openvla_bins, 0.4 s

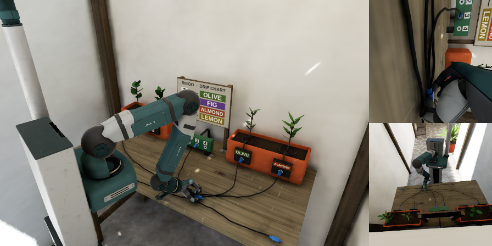R 71 347 1157, 69 72 10, 38 -48 79, 4, tips 17 34 106, 18 62 107, 6 43 71. Base. Camera 847, -1 -89 -46

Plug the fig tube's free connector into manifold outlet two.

127 108 117 128 128 128 0 127 124 130 127 131 131 128 128 125 128 128 128
